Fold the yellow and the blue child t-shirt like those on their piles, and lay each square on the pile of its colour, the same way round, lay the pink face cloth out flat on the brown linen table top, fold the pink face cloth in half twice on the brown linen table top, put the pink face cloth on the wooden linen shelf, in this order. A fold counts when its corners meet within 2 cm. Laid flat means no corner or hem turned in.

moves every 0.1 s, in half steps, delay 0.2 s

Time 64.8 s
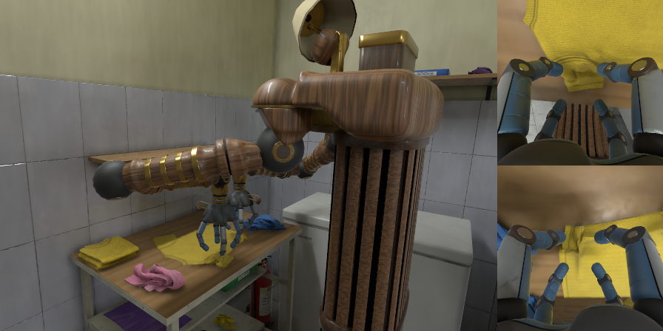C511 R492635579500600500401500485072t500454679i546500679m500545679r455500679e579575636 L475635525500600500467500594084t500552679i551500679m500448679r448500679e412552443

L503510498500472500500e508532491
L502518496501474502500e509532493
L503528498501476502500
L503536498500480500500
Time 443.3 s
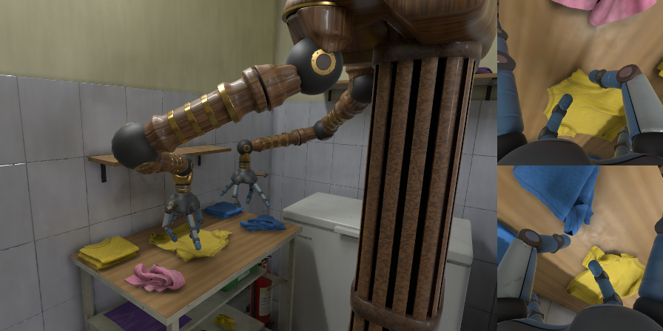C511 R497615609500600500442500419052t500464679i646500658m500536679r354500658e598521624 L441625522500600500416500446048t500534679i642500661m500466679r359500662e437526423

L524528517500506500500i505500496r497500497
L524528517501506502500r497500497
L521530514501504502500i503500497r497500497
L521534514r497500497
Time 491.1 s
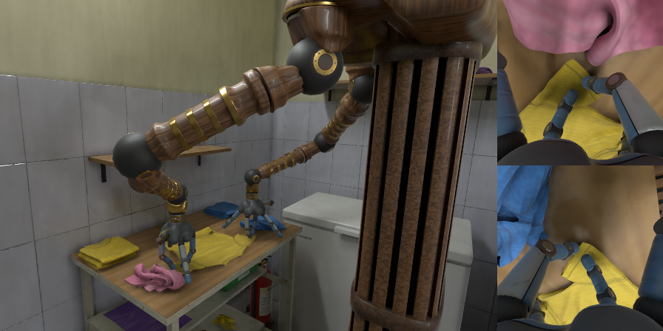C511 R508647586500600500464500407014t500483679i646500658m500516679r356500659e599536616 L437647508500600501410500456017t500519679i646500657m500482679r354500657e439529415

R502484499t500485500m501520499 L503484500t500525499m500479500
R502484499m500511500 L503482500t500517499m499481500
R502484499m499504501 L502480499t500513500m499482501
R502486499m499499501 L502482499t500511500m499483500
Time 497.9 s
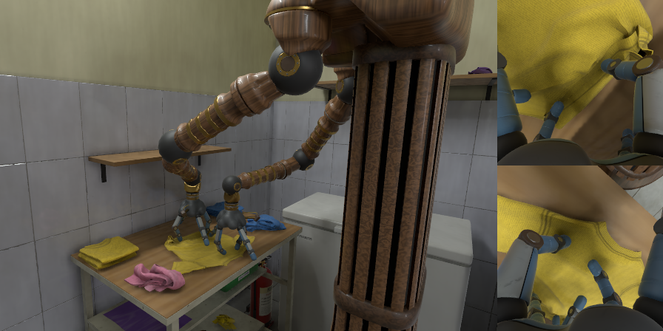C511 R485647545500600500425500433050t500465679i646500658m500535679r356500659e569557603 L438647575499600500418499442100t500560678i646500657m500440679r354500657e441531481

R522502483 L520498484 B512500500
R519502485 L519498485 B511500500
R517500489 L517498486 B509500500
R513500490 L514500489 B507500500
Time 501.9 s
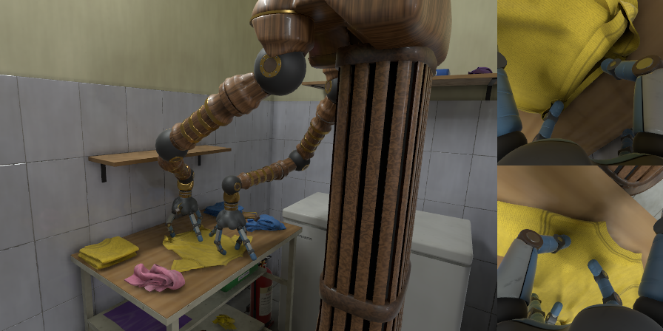C511 R485647545500600500426500433050t500465679i646500658m500534679r356500659e566558607 L426647588496600503424499435100t500560679i646500657m501441679r354500657e439531492

L490498510501498502500
Rm501501500 L492500512
L489500511502498503500m499499500
L489498511
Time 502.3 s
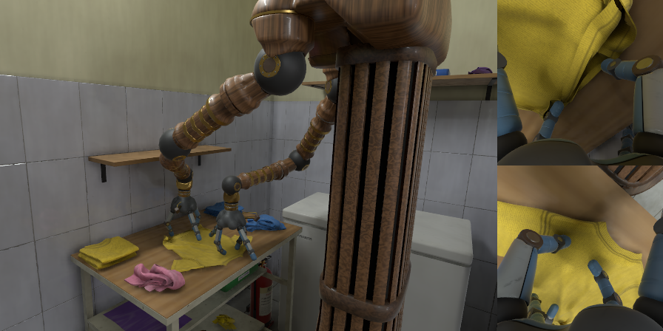C511 R485647545500600500426500433050t500465679i646500658m500535679r356500659e566558607 L423647591495600504425499434100t500560679i646500657m501440679r354500657e441531496

Rt500500501 L489500511m498499501
Rm500501501 L490500510500498503500
L492498509m499500500
L492498509
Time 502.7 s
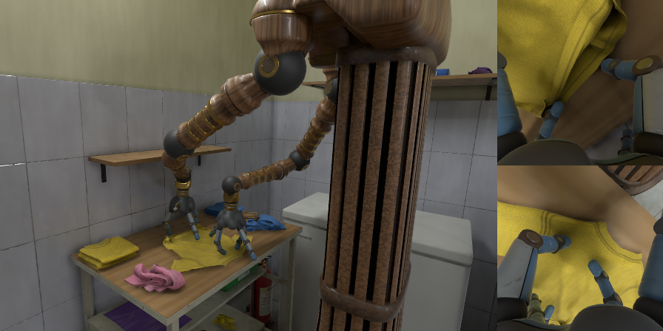C511 R485647545500600500425500433050t500466679i646500658m500535678r356500659e566558607 L420647594494600504425498434101t500560679i646500657m500440679r354500657e444530499

Rt500499500 L492498509501498502500m500501500
L495498507
L497498502
Rt500499500 L499498498501500502500
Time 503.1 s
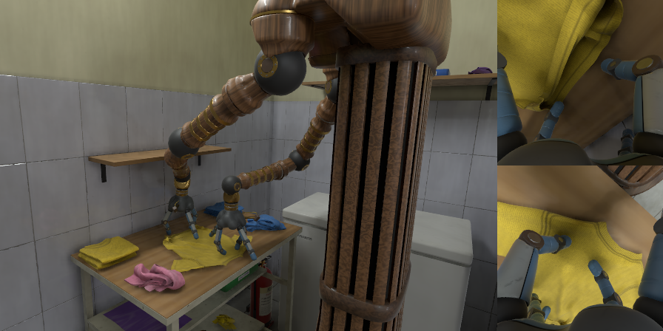C511 R485647545500600500426500433050t500466679i646500658m500535679r356500659e566558607 L419647597493600504426498433100t500560679i646500657m500440679r354500657e447530503

hold
Lm499500500
hold
hold
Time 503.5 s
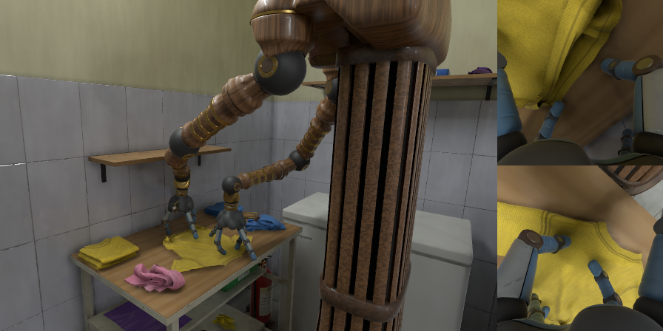C511 R485647545500600500426500433050t500465679i646500658m500535679r356500659e566558607 L418647597493600505426498433100t500560679i646500657m500441679r354500657e447530503

Rm501500501
L502496496t500505500m499494500
L501494494t500511500m499486500
L502490493500498500500t500515500m499480500
L504488492t500517500m500481500
L505488491501498502500t500515500m500486500
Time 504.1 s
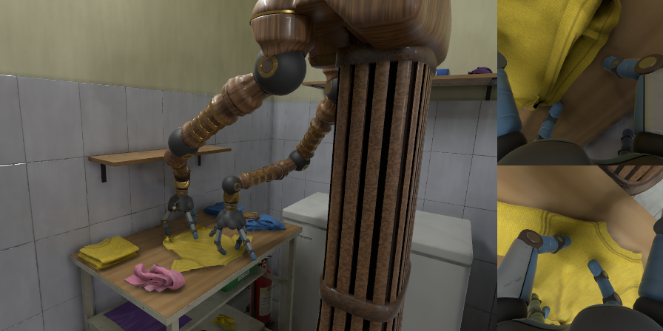C511 R485647545500600500426500433050t500465679i646500658m500534679r356500659e566558607 L418647596493600505426498433121t500570679i646500657m500429679r354500657e445530502

L508488488
Rm500501500 L509488483500496500500
L511490479500494497500
L513492472500492497500
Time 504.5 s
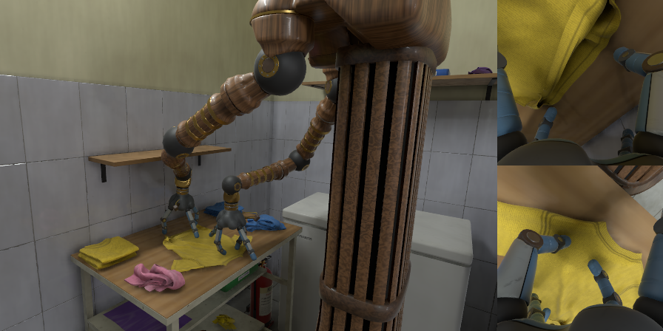C511 R485647545500600500425500433050t500465679i646500658m500534679r356500659e566558607 L420644594492600505428498431149t500584679i646500657m499416679r354500657e441529497

L517492464499490498500
L520490461499490498500
Rt500499501 L522492460500492497500
L522496460499492496500
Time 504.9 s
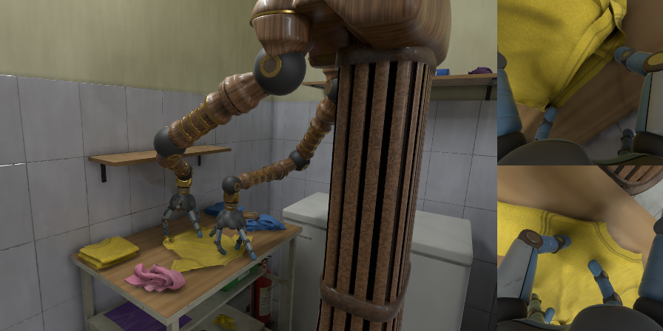C511 R485647545500600500426500433050t500465679i646500658m500535679r356500659e566558607 L423643588493600505433498426150t500584679i646500657m499416679r354500657e436529489

L523498464498492497500
L525500470498494497500
L526504472496494495500
L522506473495494494500
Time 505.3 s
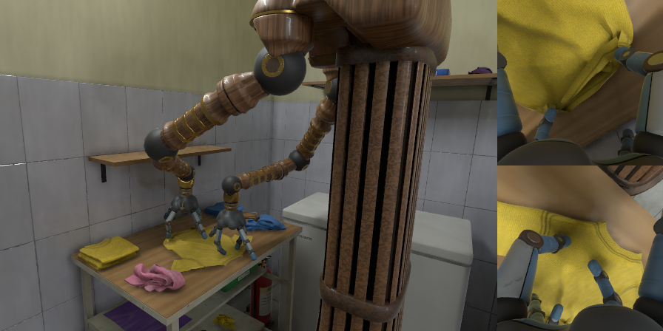C511 R485647545500600500426500433050t500465679i646500658m500535679r356500659e566558607 L428642580494600504437499422150t500584679i646500657m499416679r354500657e432530481

Rt500499500 L517506479496496495500
L511508489498496497500
L505508493498496497500
L502508496
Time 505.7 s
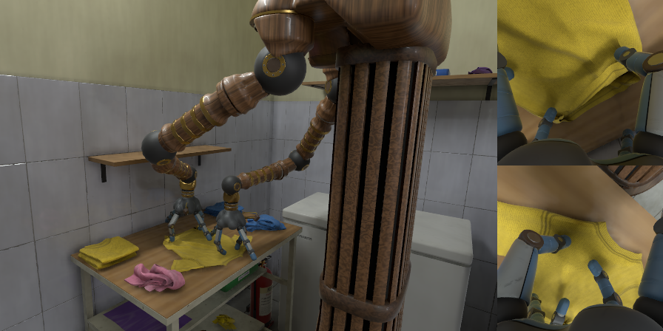C511 R485647545500600500426500433050t500465679i646500658m500535679r356500659e566558607 L432644576497600501440499420150t500584679i646500657m499416679r354500657e432532479

Rm500501501 L502508496499498498500
L502510496
L500508497
L502504499499500498500
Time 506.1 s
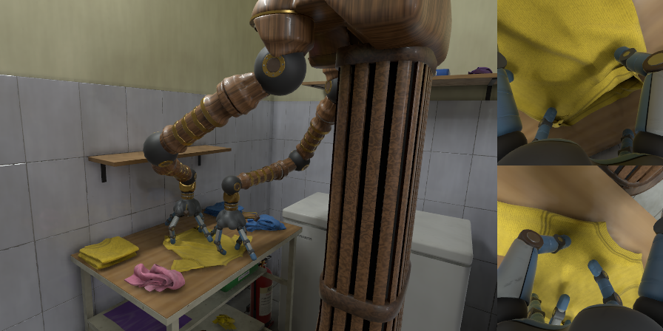C511 R485647545500600500426500433050t500465679i646500658m500535679r356500659e566558607 L432647575499600500441499419150t500584679i646500657m499416679r354500657e433533480

hold
Lm501500500
hold
Rm501502501
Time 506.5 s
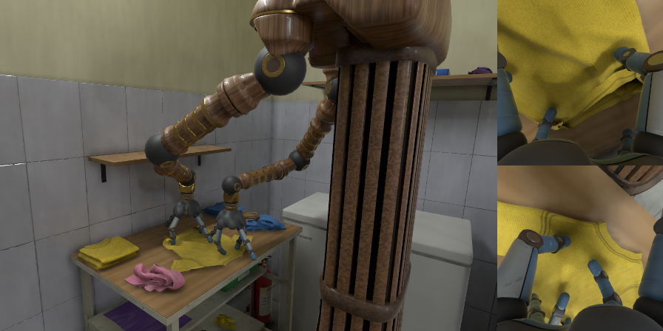C511 R485647545500600500426500433050t500465679i646500658m500535679r356500659e566558607 L432647575500600499441499419150t500584679i646500657m500415679r354500657e434534480

hold
Lt500502500m500498500
L497500500501500502500t500508499m500491499
L494500502t500513500m500484499
L492498506t500515500m500477498
L491498507t500515500m500474497
L491498507501500502500t500510500m500485498
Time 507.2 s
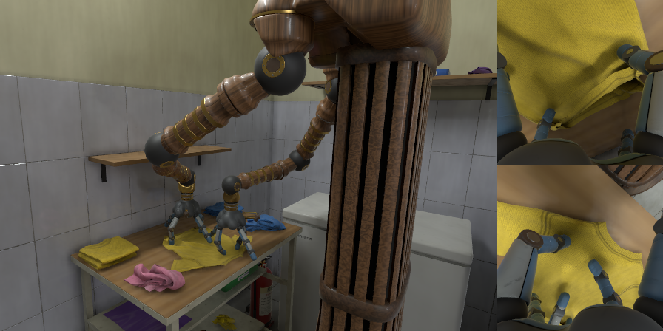C511 R485647545500600500426500433050t500465679i646500658m500535679r356500659e566558607 L431648576499600500441499419170t500595679i646500657m500405679r354500657e434533481

L488498507t500505500m500498501
L486498508501502502500t500503500m500506502
L487498510t500501500m500506502
L487498510504500502500
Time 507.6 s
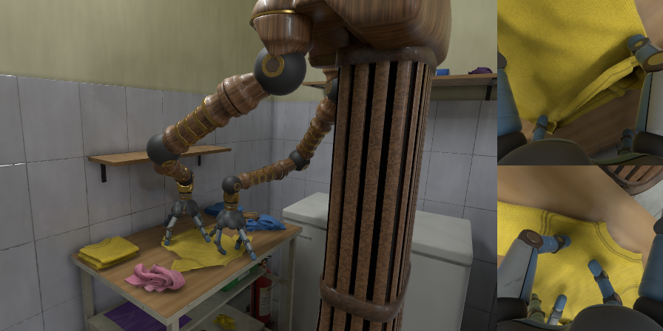C511 R485647545500600500425500433050t500465679i646500658m500535679r356500659e566558607 L428648578499600500441499419196t500607679i646500657m500387677r354500657e435533483

L486496508
L485498507501502502500
L485498510501502502500
L486498511m500501500
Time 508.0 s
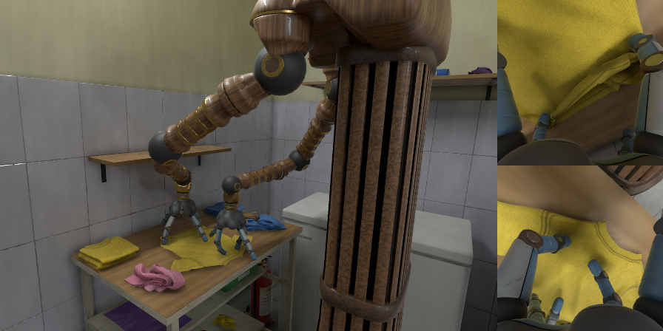C511 R485647545500600500425500433050t500465679i646500658m500535679r356500659e566558607 L425647580498600502441500420196t500608679i646500657m500391679r354500657e435532485

Rt500500501m500502500 L486498511502500503500
L486498511
L485498510
Rt500499500 L486498508501502502500
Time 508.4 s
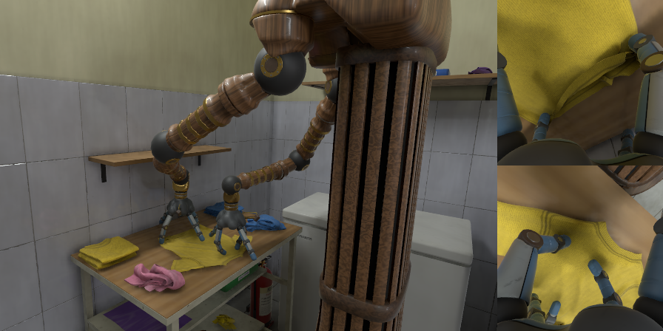C511 R485647545500600500425500433050t500465679i646500658m500535679r356500659e566558607 L421647583496600503440500420196t500608679i646500657m500392679r354500657e437532488

Rm500501501 L486498508502502503500
L486498508
Rt500499500 L488498507
Rm500501501 L489498506501500502500
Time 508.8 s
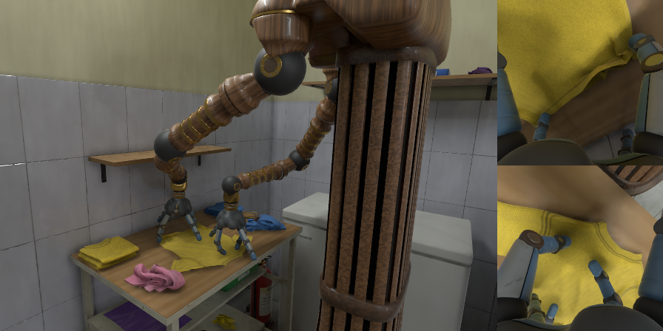C511 R485647545500600500426501433050t500466679i646500658m500535679r356500659e566558607 L418647586495600504439500421196t500608679i646500657m500392679r354500657e438531491

L492498506
L491498505501500502500
L492496503
L496496501501502502500
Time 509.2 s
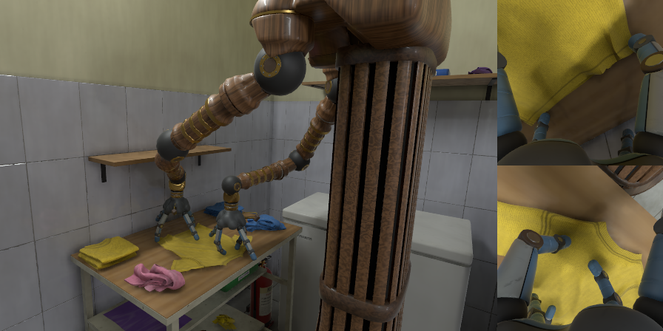C511 R485647545500600500426500433050t500465679i646500658m500535679r356500659e566558607 L415648588495600504439500421196t500608679i646500657m500392679r354500657e440531493

L500498500
hold
hold
R502498499t500501500m500499501 L502494496t500499500m500502500
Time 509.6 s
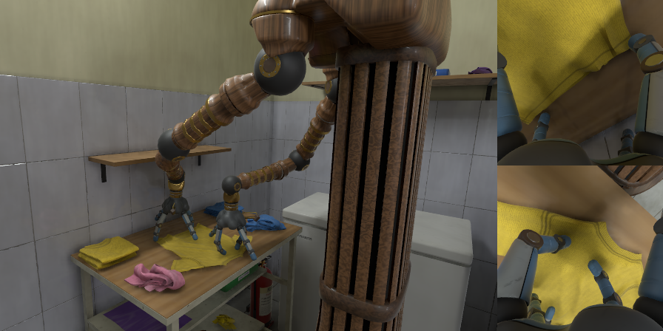C511 R485647545500600500426500433050t500465679i646500658m500535679r356500659e566558607 L414647589494600505438500421196t500608679i646500657m500392679r354500657e440531494

R502494499t500507500m500493500 L502492493t500493500m500508500
R502490499t500512500m500487500 L502492493t500488500m500513500
R502488499t500512500m500486499 L502492493t500489500m500512500
R502486499t500502499m500496498 L502490493t500492500m500512500
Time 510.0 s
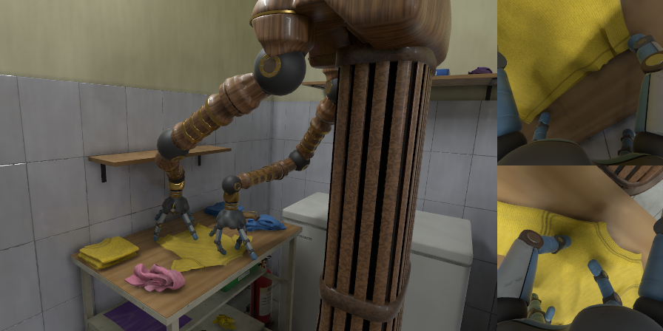C511 R485647545500600500426500433043t500469679i646500658m500532679r356500659e566558607 L414647588494600505438500421186t500603679i646500657m500398679r354500657e439531492

R503486500t500505498i497500503m500491496r501500500 L502490493t500495500m500512500
R503488500t500501500i500500499m500499500r498500498 L502492493t500495499m500512500
R502490503t500504499i499500501m500496499r499500499 L502492493t500494499m500512500
R502492503500498500500t500505498i496500503m500494497r500500499 L499492493t500492500m500512500
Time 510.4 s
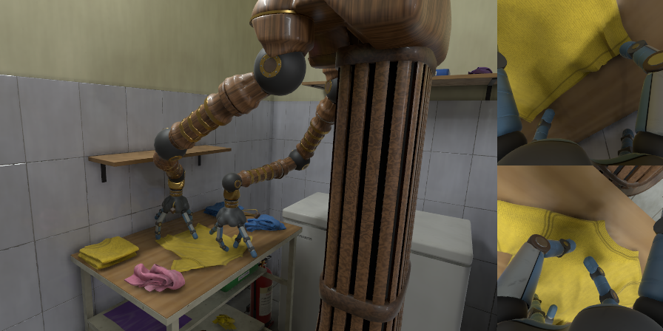C511 R485644545500600500426500433024t500478678i645500659m500521677r358500661e566557608 L415645587494600505439500421160t500592679i646500657m500413679r354500657e437530491

R504494502t500506497i492500506m500491496r505500504 L498494491t500492500m500512500
R505496503t500504498m500493497r508500506 L500496490t500491500m500512500
R503496508500498503500i492500506m500497499r506500505 L500498490t500492500m500512500
R504496512t500494503i508500494m500508504r489500490 L500498490502500499500t500491500m500512500
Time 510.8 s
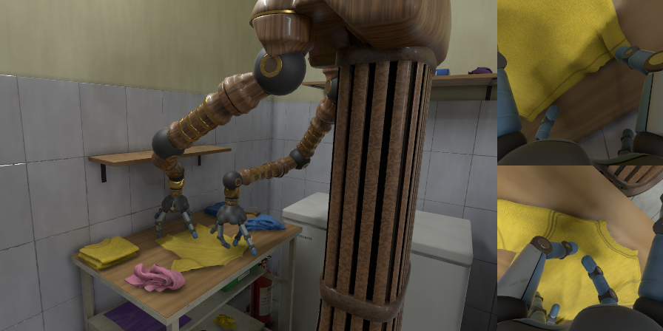C511 R486643546500600500426500433011t500483676i639500663m500514675r364500666e567557609 L414644586494600505439500421136t500583679i646500657m500427679r354500657e436530489

R507496515498498501500t500497502i507500495m500504503r487500489 L501498489t500491500m500512500
R505496516498496501500t500497503i509500493m500506504r487500489 L500496487t500492500m500512500
R505496522t500500501i503500497m500501500r495500496 L497496487502500499500t500489500m500512500
R504496528501498502500t500504499i498500501m500495498r503500503 L496496488t500488500m500512500
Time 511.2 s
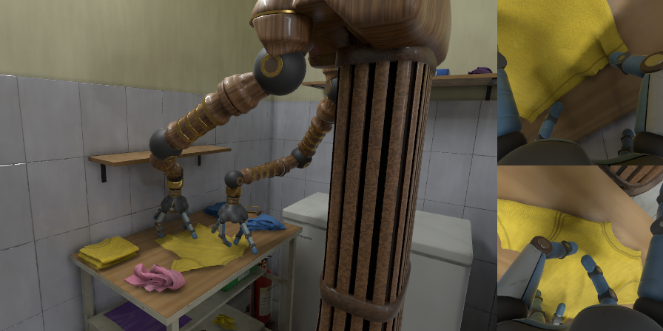C511 R487642549499600499427498431018t500480678i643500660m500517677r358500661e570555612 L414644584495600505438501421111t500572679i646500657m500441679r354500657e434530486

R504496528t500500501i501500499m500501501r499500499 L497498487502502499500t500488500m500512500
R504496530498498501500t500499501 L498498484t500488500m500512500
R503496533498496501500t500498501m500504502 L498498484t500488500m500512500
R503496536500496503500 L496496485502500499500t500488500m500512500
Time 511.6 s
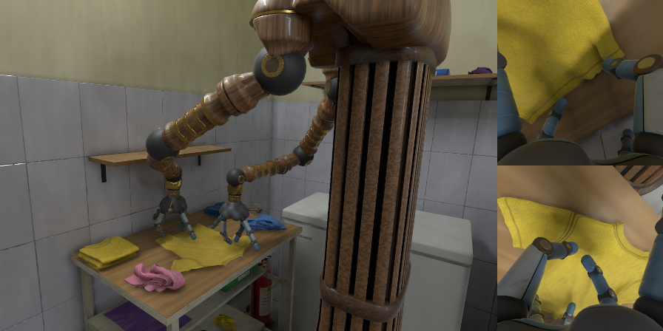C511 R487641555498600499429498430015t500482678i644500659m500517677r356500660e573552615 L413644582495600506438502422083t500558679i646500657m500455679r354500657e433530483

R501498537 L496496485t500488500m500512500
R500498538498498501500 L496498485502502499500t500488500m500513500
R500496538498496501500 L496498485t500488500m500513500
R497496538 L495498484502500499500t500488500m500506500
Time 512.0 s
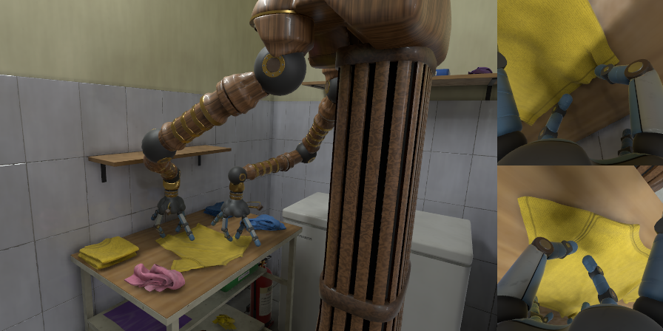C511 R487641563496600498430496428020t500480679i646500657m500520679r354500657e577549619 L412644579496600507438503422054t500543679i646500657m500469679r354500657e431530479

R496496537500498503500 L496498485502500499500t500488500m500506499
R493498536500496503500 L496498485502502499500t500488500m500503499
R492498535 L496498485t500499499i499500501m500504498
R490498533501498502500 L496498485502500499500t500498498i497500502m500510497r503500503
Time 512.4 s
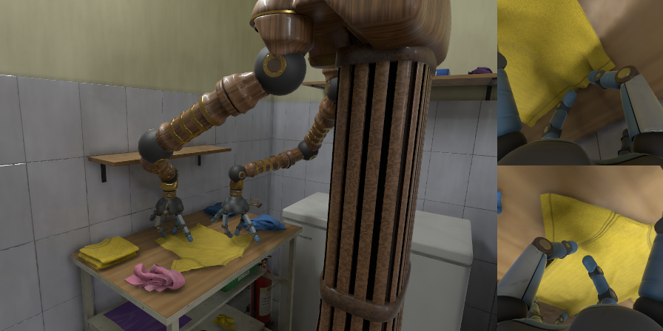C511 R486640572495600497432494427020t500480679i646500658m500520679r354500657e580546622 L411644576497600508437504423030t500528679i646500657m500479679r354500657e430531475

R488498530500496503500 L497498487t500496500i499500500m500500501r499500500
R485498527 L496498488502502499500t500496499i499500500m500501499r500500501
R483498524500498503500 L497498490t500494498i496500503m500503497r505500504
R479498519 L498498491t500498501i502500499m500497501r500499500
